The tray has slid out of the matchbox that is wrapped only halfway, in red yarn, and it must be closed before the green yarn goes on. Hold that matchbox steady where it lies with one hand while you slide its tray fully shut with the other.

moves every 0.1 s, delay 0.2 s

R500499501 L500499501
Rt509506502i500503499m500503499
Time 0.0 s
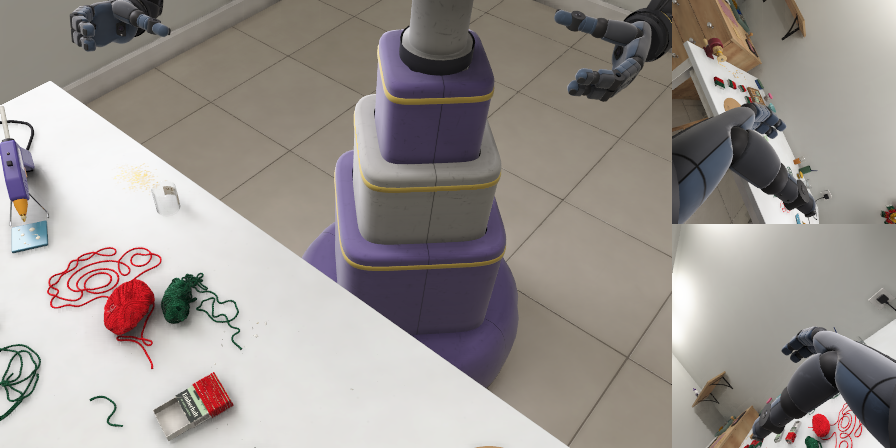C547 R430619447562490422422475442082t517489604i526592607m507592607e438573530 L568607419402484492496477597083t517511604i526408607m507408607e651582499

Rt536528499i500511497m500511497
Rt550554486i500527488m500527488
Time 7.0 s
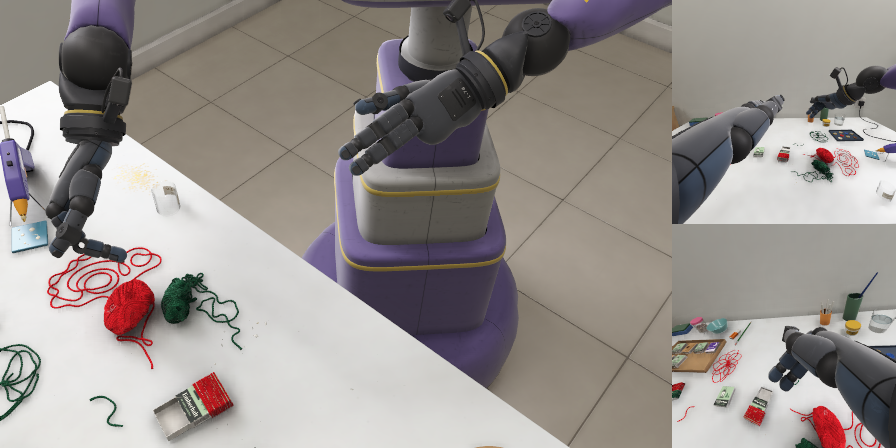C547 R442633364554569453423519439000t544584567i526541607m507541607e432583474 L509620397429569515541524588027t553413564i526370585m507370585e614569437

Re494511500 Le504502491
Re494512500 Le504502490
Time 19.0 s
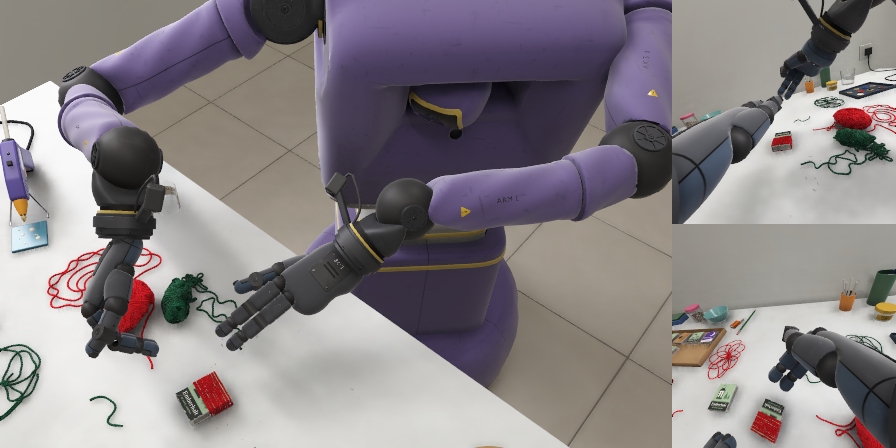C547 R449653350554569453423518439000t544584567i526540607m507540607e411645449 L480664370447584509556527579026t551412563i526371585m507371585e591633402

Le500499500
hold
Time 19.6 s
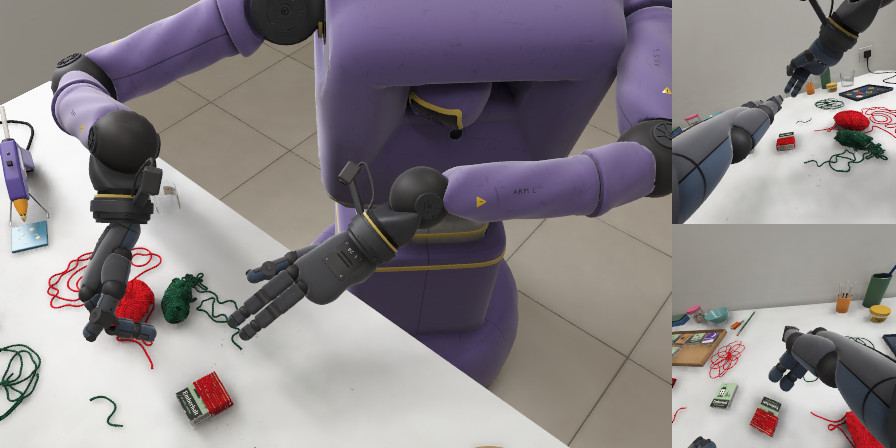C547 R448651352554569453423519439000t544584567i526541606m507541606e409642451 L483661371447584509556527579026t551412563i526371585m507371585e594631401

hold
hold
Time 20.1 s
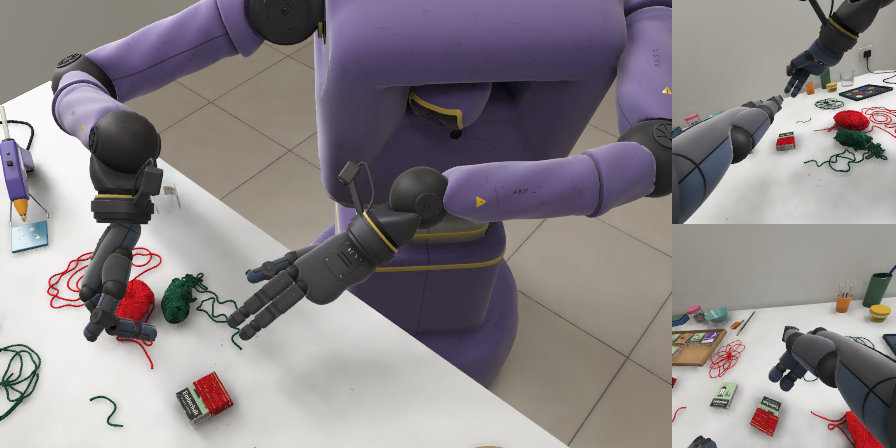C547 R448651352554569453423519439000t544584567i526541606m507541606e409642451 L483661371447584509556527579026t551412563i526371585m507371585e594631401

done
